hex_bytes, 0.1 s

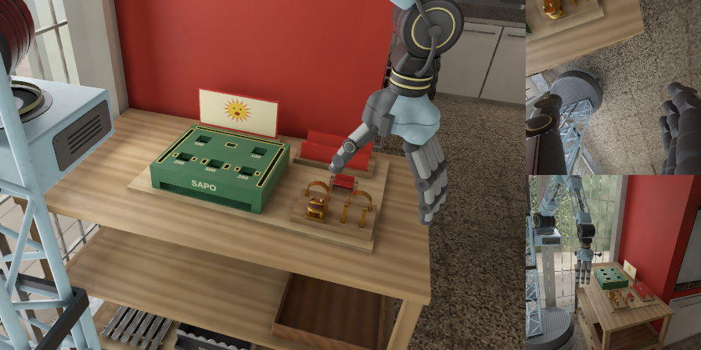R 228 422 616, -1 100 1, 79 2 -62, 152, tips 0 -92 176, 30 90 178, 0 90 178, -30 90 178. Camera 777, 2 56 83, 100 -4 0

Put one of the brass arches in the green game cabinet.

88F7C37DF81A8026A8000800800800800800800800800800800800800
